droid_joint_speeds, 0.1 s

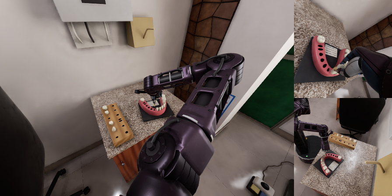R joints 51 122 -72 126 60 -76 98, 207 -540 132, -14 0 -99, 13 -99 -2, 3, tips 13 28 104, 13 51 105, 5 38 52, -9 36 47, -18 35 43. Torso joints 570. Base. Head -69 39. Camera 81 -83 542, 28 -72 -63, -93 -37 0

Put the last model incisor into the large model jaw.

[-0.06, -0.01, -0.14, 0.08, -0.21, 0.13, 0.24, 0.99, 0.000, 0.000, 0.000, 0.000, 0.000, 0.000, 0.000, 0.000, 0.000, 0.000, 0.000, 0.000, 0.000, 0.000, 0.000, 0.002, 0.000, 0.000, 0.00, 0.00, 0.00]
